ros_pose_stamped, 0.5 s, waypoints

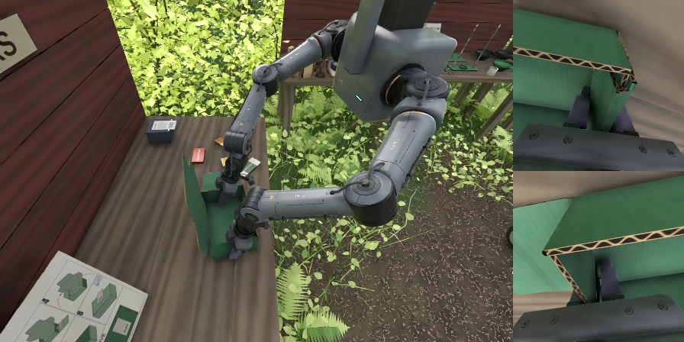R 591 61 21, 36 1 -93, -2 100 1, 14. L 586 300 24, 31 -1 -95, 0 100 0, 28. Base. Camera 626 721 855, -19 -67 -72, -97 25 2
right_pose: {position: {x: 0.5909, y: 0.0613, z: 0.0206}, orientation: {x: -0.008, y: 0.983, z: 0.005, w: 0.181}}
right_gripper: {position: 0.0138}
left_pose: {position: {x: 0.5861, y: 0.2999, z: 0.0244}, orientation: {x: 0.001, y: 0.987, z: -0.002, w: 0.158}}
left_gripper: {position: 0.0277}
base: {forward: 0.0000, left: 0.0000, turn_left: 0.000}

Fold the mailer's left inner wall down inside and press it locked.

right_pose: {position: {x: 0.5914, y: 0.0610, z: 0.0194}, orientation: {x: -0.008, y: 0.983, z: 0.008, w: 0.183}}
left_pose: {position: {x: 0.5891, y: 0.2956, z: 0.0242}, orientation: {x: 0.001, y: 0.985, z: -0.001, w: 0.173}}
left_gripper: {position: 0.0276}
base: {forward: 0.0001, left: 0.0004, turn_left: 0.001}
